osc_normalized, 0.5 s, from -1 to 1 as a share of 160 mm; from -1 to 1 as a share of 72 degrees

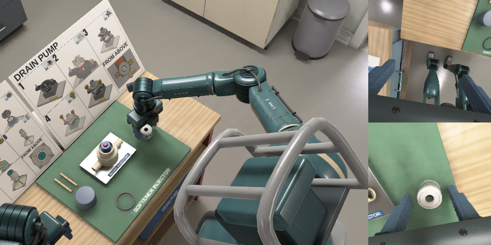R 531 -267 45, 0 0 -100, -12 -99 0, 61. L 384 228 322, -1 0 -100, 0 -100 0, 110. Base. Camera 59 265 1208, 28 -46 -84, -80 -59 5

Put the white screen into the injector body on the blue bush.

[-0.001, 0.002, -0.025, -0.001, 0.001, 0.021, 0.38, 0.000, 0.000, 0.000, 0.000, 0.000, 0.000, -1.00, 0.000, 0.000, 0.000]
